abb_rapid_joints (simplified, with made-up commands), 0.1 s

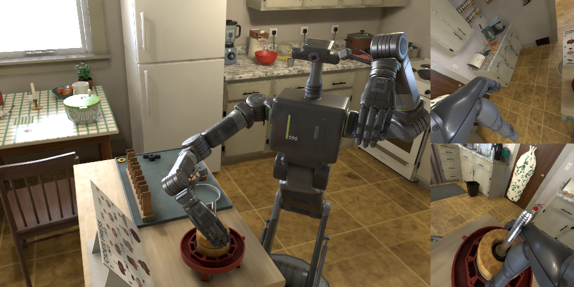R joints 66 31 -52 57 99 -84 -42, 547 -183 131, -30 16 -94, 43 90 2, 96, tips 15 -21 118, 21 115 118, 4 115 121, -13 112 119, -28 108 99. L joints 118 23 -52 57 62 -113 26, 531 215 590, 0 0 -100, -100 0 0, 96, tips 15 12 123, 21 -106 124, 4 -106 125, -13 -107 122, -28 -104 102. Torso joints 363. Base. Camera 1484 210 999, -82 -35 -46, -40 91 3
T_ROB_R: MoveAbsJ [65.5,31.4,-51.7,56.8,98.8,-84.2,-41.5], v10, fine, tool0;
T_ROB_R: g_MoveTo 96.0;
T_ROB_R: Set_thumb [14.6,-21.2,118.2];
T_ROB_R: Set_index [20.7,115.0,118.1];
T_ROB_R: Set_middle [3.8,115.0,121.1];
T_ROB_R: Set_ring [-13.1,111.5,119.0];
T_ROB_R: Set_little [-27.8,108.4,99.5];
T_ROB_L: MoveAbsJ [117.8,23.1,-52.0,57.3,62.4,-112.7,25.9], v10, fine, tool0;
T_ROB_L: g_MoveTo 96.0;
T_ROB_L: Set_thumb [15.0,12.0,123.1];
T_ROB_L: Set_index [21.1,-105.6,124.2];
T_ROB_L: Set_middle [4.0,-106.2,125.3];
T_ROB_L: Set_ring [-12.5,-106.9,121.5];
T_ROB_L: Set_little [-28.1,-104.4,102.2];
Set_torso [363.0];
Set_base [0.0,0.0,0.0];

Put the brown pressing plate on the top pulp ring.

T_ROB_R: Set_thumb [13.6,-25.2,115.2];
T_ROB_R: Set_index [20.7,118.7,116.0];
T_ROB_R: Set_middle [3.8,119.8,117.5];
T_ROB_R: Set_ring [-12.1,119.2,113.4];
T_ROB_R: Set_little [-28.5,116.3,92.8];
